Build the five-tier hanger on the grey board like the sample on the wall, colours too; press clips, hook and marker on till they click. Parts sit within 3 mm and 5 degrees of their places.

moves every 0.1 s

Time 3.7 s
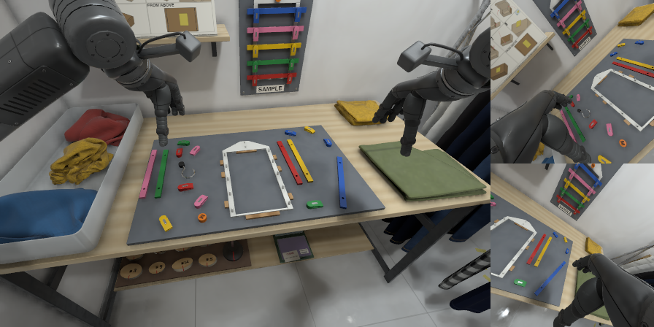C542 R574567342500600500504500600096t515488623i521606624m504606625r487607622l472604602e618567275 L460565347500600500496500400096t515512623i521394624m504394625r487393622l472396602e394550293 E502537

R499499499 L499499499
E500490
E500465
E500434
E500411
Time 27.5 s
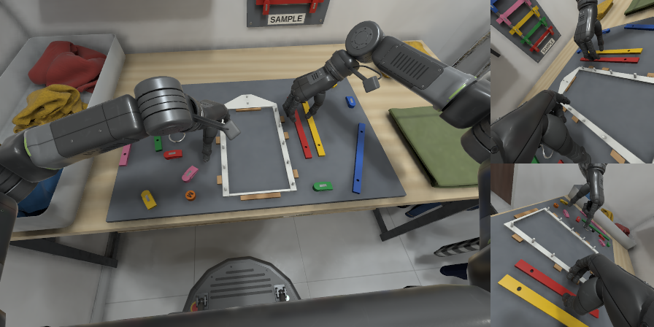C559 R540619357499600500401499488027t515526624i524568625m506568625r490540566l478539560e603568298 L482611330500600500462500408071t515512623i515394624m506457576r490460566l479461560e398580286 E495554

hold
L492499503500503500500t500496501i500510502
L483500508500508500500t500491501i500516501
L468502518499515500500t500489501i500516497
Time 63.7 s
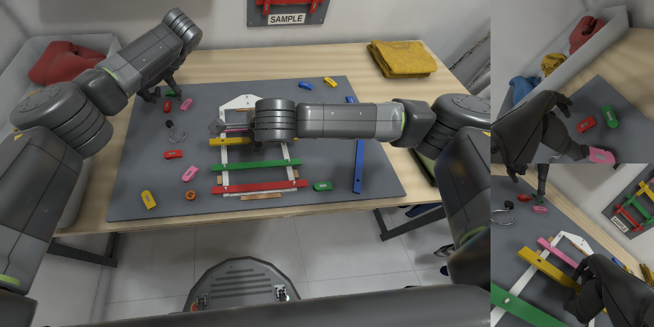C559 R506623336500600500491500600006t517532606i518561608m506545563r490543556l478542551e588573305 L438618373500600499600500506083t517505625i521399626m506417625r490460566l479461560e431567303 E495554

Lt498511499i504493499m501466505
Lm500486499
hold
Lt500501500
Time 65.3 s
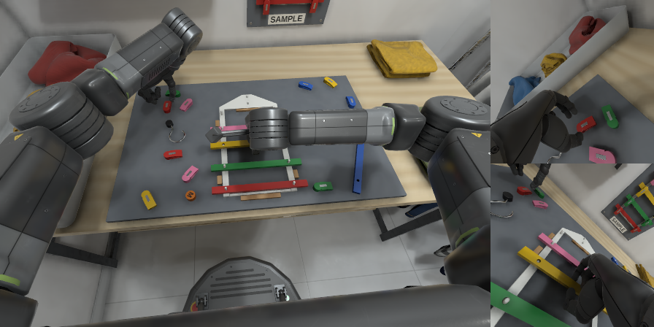C559 R506626337504600503492498600006t517532606i518561608m506545563r490543556l478542551e585575306 L438618373500600499600500506034t515479625i524430625m506429625r490460566l479461560e431567303 E495554

Lt500498500i500502500m500503500
Lt499500500i500500499m501500500
Lt500499500i500499500
Li500499500m500499500
L501499499
hold
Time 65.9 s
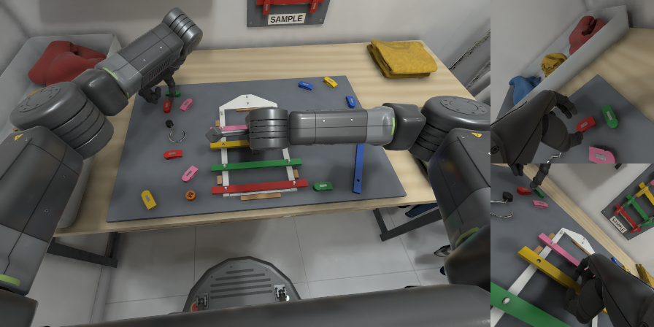C559 R506626337504600503492498600006t517532606i518561608m506545563r490543556l478542551e585575306 L438618373500600499600500506033t515477625i524429625m506429625r490460566l479461560e431567303 E495554

hold
hold
R500502499t501507497i501492495e500498501 L500504499501500500500
R500505499t501506498i501493496 L500510499501501500500
R500506499t500502499i500498499 L500516499
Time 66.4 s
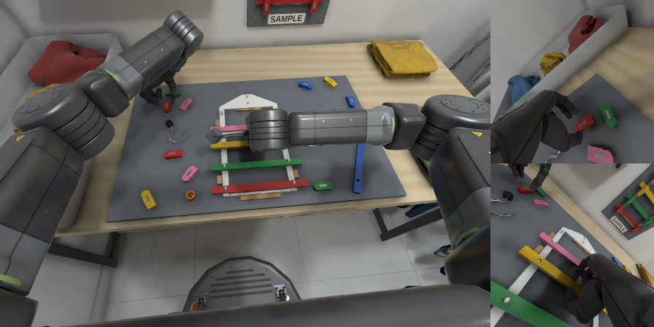C559 R506627337505600503492498600006t518532606i518561608m506545563r490543556l478542551e585574306 L438620373500600500600500505033t515477625i524429625m506429625r490460566l479461560e431569303 E495554

R499504499t500499500i500501500 L500516499t500496500i500502500m500502500
Ri500502500 L500514499t500494500i500505500m500505500
R500500499t500497500i500502500 L499509499
Rt500497500i500502500 Lt500495500i500505500m500505500
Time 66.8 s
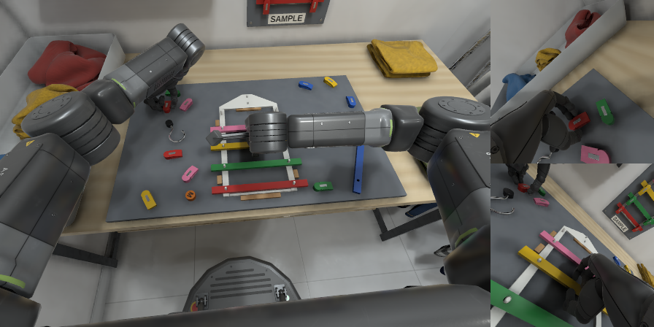C559 R506629337504600503492498600008t517531607i518563608m506545563r490543556l478542551e585575306 L438626373500600500600500505025t515473625i524432625m506432625r490460566l479461560e432571302 E495554

R500498499t500494500i500505500m500500502r500499501l500499501 L500500499t500495500i500505500m500505500
R500492499t499496500i499505500m500499506r500499502 Li500505500m500505500
R501485499r500498506l501498505 Lt500499500i500505500m500505500
R507478499500496501500m500500506r500499504l501499504 Lt500493498i499502499m500502499
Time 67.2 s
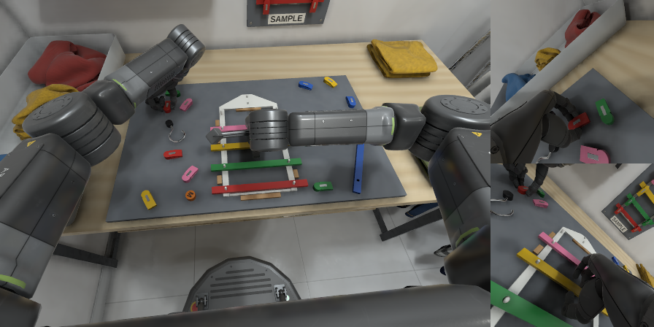C559 R506627337504600503492498600015t517526606i517568608m506544567r490542557l478541551e586574306 L438626374500600500600500505018t515470625i524437626m506437626r490460566l479461560e432571302 E495554

R518474499500492501500m500500506r500498507l501499506 L500499498t501486496i499505498m500504498r500500497l500500498
R536473498499484501500 L500494499t502480493i499506497m500506496l501500497
R552474497499477501500m500500503r500499504l500499504e567472461 L500488498500501500500t502482494i499507498r500500497
R565483496499471501500l500500502e576472443 L505479495500505500500i499509497m499509496r500500497l501499497
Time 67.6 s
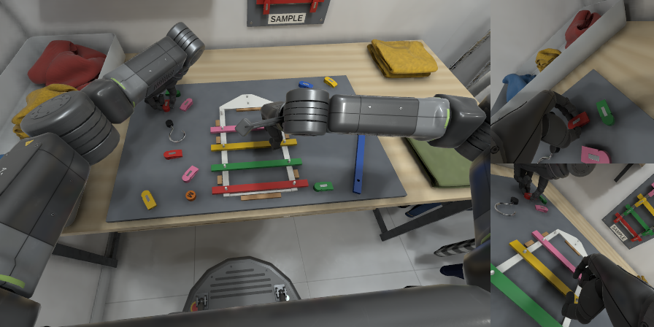C559 R519616336503600503472498596016t517525606i517568608m506544573r490540565l479539558e604566297 L438625373500600500600500504016t515467624i524437625m507436625r490460563l479461557e432571302 E495554

R570492495498469501500m500500501r500500501 L512475490500511500500r500500497
R567499495498470501500 L521478483500521500500l500500498
R561499497499473501500e538482445 L528484478500528500500m500509497r500500497l500500498e470499492
R555499498499475500500 L533491473500533500500e472500492
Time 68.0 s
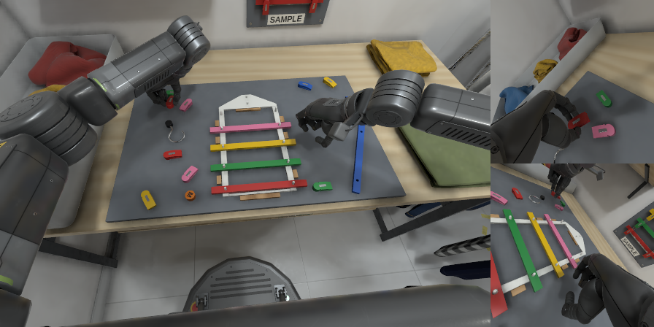C559 R546615335501600501436499577016t517525606i517568608m506543574r490540566l478539559e626558273 L446617368500600500598500478016t515468624i524437625m506437625r490460560l479461554e421570301 E495554

R552498498499475500500 L536496471500536500500r500499497l500499498e476501492
R553499497499475500500 L540499469499539500500e480503492
R556499497499474500500 L544500466499543500500e483502493
R553500497499475500500 L547499465500545499500r499499499l500499499e485500494
